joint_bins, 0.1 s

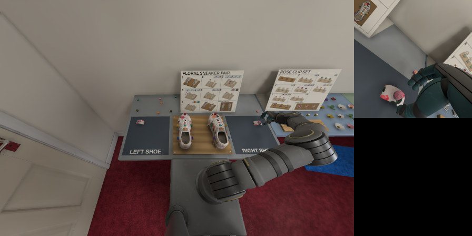R joints 76 61 31 72 10 27 -62, 445 -429 862, 3 0 -100, 98 -20 3, 39, tips 12 13 105, 20 65 106, 5 64 105. Torso joints 576. Base. Head 0 56. Camera 10 157 1536, 56 0 -83, 0 -100 0

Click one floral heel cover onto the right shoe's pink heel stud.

127 131 128 128 128 123 127 96 128 129 128 128 126 128 128 126 128 128 128 128 128 128 128
